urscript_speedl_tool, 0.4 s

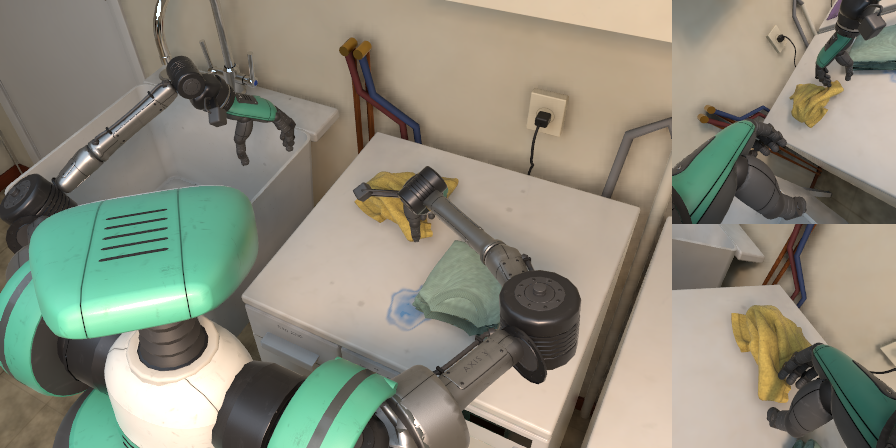R 73 938 900, 0 100 2, 14 -2 99, 40, tips 15 19 124, 21 74 126, 4 74 125, -12 75 122, -28 77 109. L -205 796 983, 1 100 0, -91 0 -42, 72, tips 15 -3 124, 21 -91 125, 4 -91 125, -12 -92 121, -28 -93 108. Base. Camera 1831, -6 71 70, 100 9 0

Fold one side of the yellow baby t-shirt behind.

speedl(in_tool([0.000, 0.000, 0.026, 0.00, 0.00, 0.00]), a=5) # right
rq_move(150) # right
set_thumb([0.000, 0.000, 0.000]) # right
set_index([0.000, 0.000, 0.000]) # right
set_middle([0.000, 0.000, 0.000]) # right
set_ring([0.000, 0.000, 0.000]) # right
set_little([0.000, 0.000, 0.000]) # right
speedl(in_tool([0.000, 0.000, 0.000, 0.00, 0.00, 0.00]), a=5) # left
rq_move(62) # left
set_thumb([0.000, 0.000, 0.000]) # left
set_index([0.000, 0.000, 0.000]) # left
set_middle([0.000, 0.000, 0.000]) # left
set_ring([0.000, 0.000, 0.000]) # left
set_little([0.000, 0.000, 0.000]) # left
set_base([0.000, 0.000, 0.000])
